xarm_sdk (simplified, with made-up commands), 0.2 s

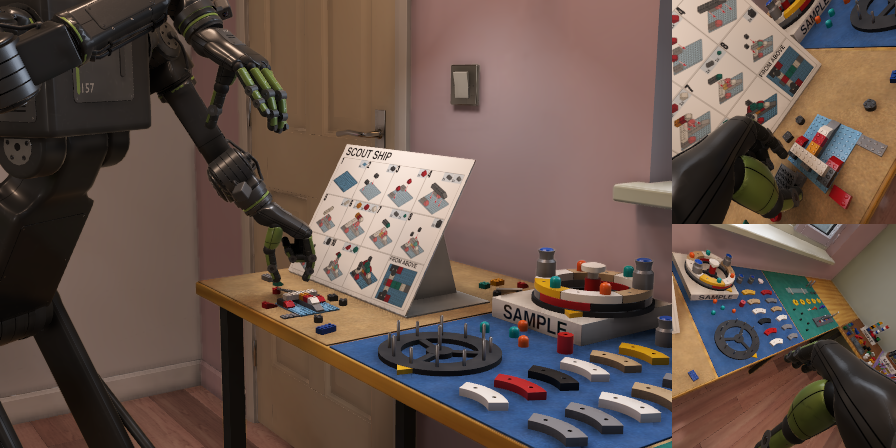R 492 -166 347, 0 0 -100, 100 0 0, 96, tips 15 -12 123, 21 106 124, 4 106 125, -13 107 122, -28 104 102. L 416 114 51, 1 1 -100, -86 -52 -1, 23, tips 15 -20 125, 15 -73 126, 6 -43 74, -10 -41 66, -21 -39 60. Base. Camera 1139 -1252 416, -41 89 -17, 91 42 -1
right.set_servo_cartesian([492.5, -166.2, 347.1, -179.9, -0.1, 90.0])
right.set_gripper_position(850)
right.move_thumb(15.0, -12.0, 123.1)
right.move_index(21.1, 105.6, 124.2)
right.move_middle(3.9, 106.3, 125.3)
right.move_ring(-12.5, 106.7, 121.6)
right.move_little(-28.2, 104.4, 102.2)
left.set_servo_cartesian([415.9, 114.1, 51.0, -179.6, 0.1, -58.8])
left.set_gripper_position(207)
left.move_thumb(14.5, -19.9, 124.7)
left.move_index(15.0, -73.3, 125.7)
left.move_middle(6.3, -43.3, 74.1)
left.move_ring(-9.9, -40.5, 65.7)
left.move_little(-21.0, -39.1, 59.8)
base.move(0.0, 0.0, 0.0)

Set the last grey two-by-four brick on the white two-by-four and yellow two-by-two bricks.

right.set_servo_cartesian([492.3, -166.2, 346.7, -180.0, -0.1, 90.0])
left.set_servo_cartesian([398.5, 133.9, 51.1, -179.6, 0.2, -67.8])
left.set_gripper_position(208)
left.move_thumb(14.7, -19.7, 124.8)
left.move_index(14.9, -73.4, 125.7)
left.move_middle(6.3, -43.3, 73.7)
left.move_ring(-9.9, -40.5, 65.2)
left.move_little(-20.7, -39.1, 59.9)
